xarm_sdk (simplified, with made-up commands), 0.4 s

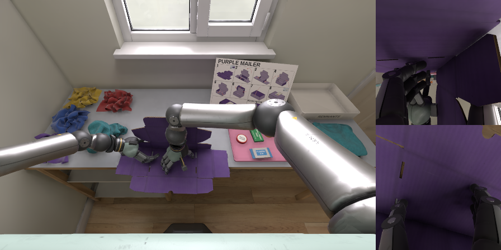R 452 44 779, 0 1 -100, -41 91 1, 126, tips 0 -73 146, 23 70 148, 0 74 146, -23 74 147. L 504 163 800, 16 -82 -55, 98 8 16, 51, tips 0 38 146, 23 -32 146, 0 -31 147, -23 -31 147. Base. Head 0 52. Camera 126 2 1481, 62 0 -79, 0 -100 0
right.set_servo_cartesian([451.7, 44.0, 778.8, 179.7, 0.1, -155.5])
right.set_gripper_position(850)
right.move_thumb(0.0, -72.9, 145.8)
right.move_index(23.0, 70.0, 148.0)
right.move_middle(0.0, 74.2, 146.5)
right.move_ring(-23.0, 74.1, 146.7)
left.set_servo_cartesian([504.0, 163.1, 799.9, 163.8, 55.0, 81.2])
left.set_gripper_position(347)
left.move_thumb(0.0, 37.8, 146.0)
left.move_index(23.0, -31.5, 146.0)
left.move_middle(0.0, -31.4, 146.5)
left.move_ring(-23.0, -31.4, 146.5)
base.move(0.0, 0.0, 0.0)
head.move(-0.1, 52.0)

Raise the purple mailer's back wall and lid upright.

right.set_servo_cartesian([451.7, 41.3, 772.4, 180.5, 0.1, -155.8])
right.set_gripper_position(847)
right.move_thumb(0.0, -73.9, 145.8)
right.move_index(23.0, 67.0, 149.1)
right.move_middle(0.0, 73.6, 146.8)
right.move_ring(-23.0, 73.6, 146.8)
left.set_servo_cartesian([506.6, 166.6, 783.8, 164.1, 54.1, 81.5])
left.set_gripper_position(206)
left.move_thumb(0.0, 22.1, 142.4)
left.move_index(23.0, -24.6, 145.2)
left.move_middle(0.0, -23.6, 145.4)
left.move_ring(-23.0, -23.6, 145.4)
base.move(0.1, 0.0, 0.0)
head.move(-0.2, 51.9)
